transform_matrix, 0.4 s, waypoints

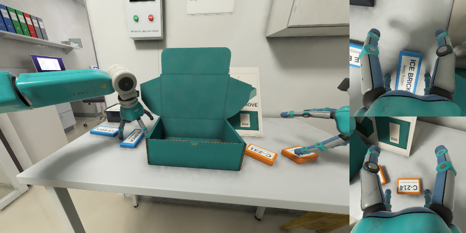R 519 -335 890, 76 29 -58, -13 -80 -58, 126, tips 0 -73 123, 72 0 123, 0 72 123, -72 0 123. L 609 207 832, 40 4 -91, 71 -64 29, 126, tips 0 73 123, 73 0 123, 0 -73 123, -73 0 123. Base. Head 6 21. Camera 169 9 1050, 93 9 -35, 10 -100 0
right matrix: 0.636 -0.131 0.760 0.519 -0.517 -0.804 0.294 -0.335 0.573 -0.580 -0.579 0.890; gripper: 0.126; thumb: 0.000 -0.073 0.123; index: 0.072 0.000 0.123; middle: 0.000 0.072 0.123; ring: -0.072 0.000 0.123
left matrix: 0.572 0.714 0.405 0.609 0.769 -0.638 0.040 0.207 0.287 0.288 -0.914 0.832; gripper: 0.126; thumb: 0.000 0.073 0.123; index: 0.073 0.000 0.123; middle: 0.000 -0.073 0.123; ring: -0.073 0.000 0.123
base: 0.000 0.000 0.000
head: 0.097 0.358

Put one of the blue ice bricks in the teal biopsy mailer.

left matrix: 0.571 0.713 0.408 0.604 0.769 -0.638 0.038 0.206 0.287 0.292 -0.912 0.827; gripper: 0.104; thumb: 0.000 0.058 0.123; index: 0.057 0.000 0.124; middle: 0.000 -0.057 0.123; ring: -0.057 0.000 0.124
